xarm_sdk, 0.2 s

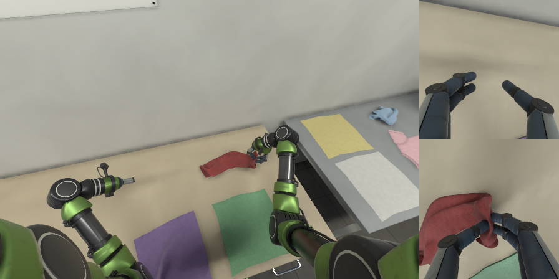R 583 -238 838, 1 5 -100, -37 -93 -5, 1, tips 0 -8 141, 12 10 145, -12 10 145. L 419 371 900, 46 0 -89, 23 -97 12, 45, tips 0 32 146, 12 -31 147, -12 -31 146. Base. Head 0 52. Camera 109 0 1598, 62 0 -78, 0 -100 0
right.set_servo_cartesian([582.8, -238.4, 838.0, -177.2, 0.3, -21.6])
right.set_gripper_position(7)
right.move_thumb(0.0, -8.0, 141.4)
right.move_index(11.5, 9.9, 145.1)
right.move_middle(-11.5, 10.3, 144.8)
left.set_servo_cartesian([419.1, 370.6, 900.1, 172.4, -26.2, 16.5])
left.set_gripper_position(306)
left.move_thumb(0.0, 31.8, 145.7)
left.move_index(11.5, -30.7, 147.0)
left.move_middle(-11.5, -30.7, 146.5)
base.move(0.0, 0.0, 0.0)
head.move(0.0, 51.6)

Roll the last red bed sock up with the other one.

right.set_servo_cartesian([587.9, -225.4, 843.4, -189.5, 0.3, -21.6])
right.set_gripper_position(0)
right.move_thumb(0.0, 12.9, 129.3)
right.move_index(11.5, -9.2, 135.4)
right.move_middle(-11.5, -8.2, 135.4)
left.set_servo_cartesian([419.1, 370.5, 900.1, 172.4, -26.2, 16.5])
left.set_gripper_position(304)
left.move_thumb(0.0, 31.4, 145.7)
left.move_index(11.5, -30.0, 146.9)
left.move_middle(-11.5, -30.3, 146.4)
base.move(0.0, 0.1, 0.0)
head.move(0.2, 51.6)
